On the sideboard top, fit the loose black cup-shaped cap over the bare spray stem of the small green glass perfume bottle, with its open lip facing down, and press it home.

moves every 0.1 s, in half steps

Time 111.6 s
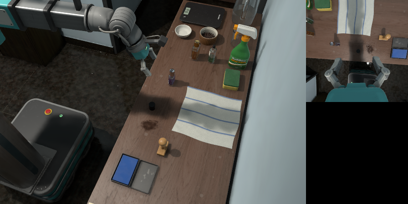C554 R491671414542590490476500403070e446627425

R500556500e506544499
R500556500e506542499
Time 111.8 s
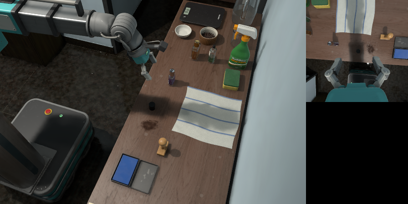C554 R491676414541591490476500403070e447632424

R500554500e503542499
R500554500e501542498
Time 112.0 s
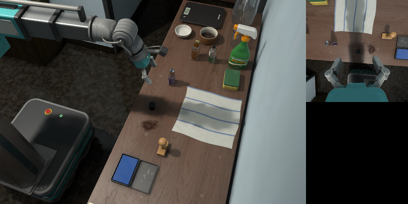C554 R491681414540591490476500403070e447637424

R500552500e500542500
R500552500e500542500
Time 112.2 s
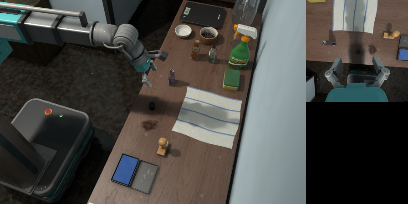C554 R491686414540591490476500403070e447642424

R500552500e500542500
R500556500e503542499
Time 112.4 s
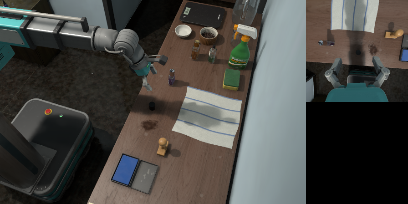C554 R491690414541591490476500403070e447647424

R500554500e503542499
R502554501e500544500
